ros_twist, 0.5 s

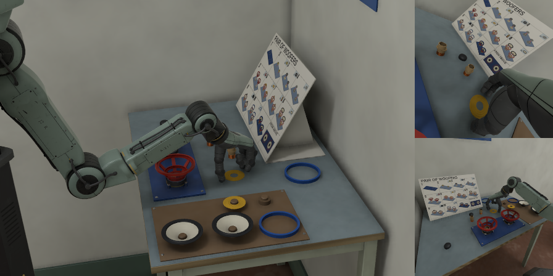R 526 -380 15, 1 -1 -100, 90 -43 1, 71, tips 19 10 149, 31 100 150, 8 100 150, -13 49 76. Base. Camera -947 -1022 999, 79 39 -48, 42 -91 -5

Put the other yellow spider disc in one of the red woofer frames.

twist: {linear: {x: -0.002, y: -0.001, z: 0.030}, angular: {x: 0.00, y: 0.00, z: 0.00}}
gripper: {position: 0.075}
thumb: {thumb_x: 0.000, thumb_y: -0.001, thumb_z: 0.000}
index: {index_x: 0.000, index_y: 0.004, index_z: 0.000}
middle: {middle_x: 0.000, middle_y: 0.004, middle_z: 0.000}
ring: {ring_x: 0.000, ring_y: 0.000, ring_z: 0.000}
cmd_vel: {linear: {x: 0.000, y: 0.000}, angular: {z: 0.000}}
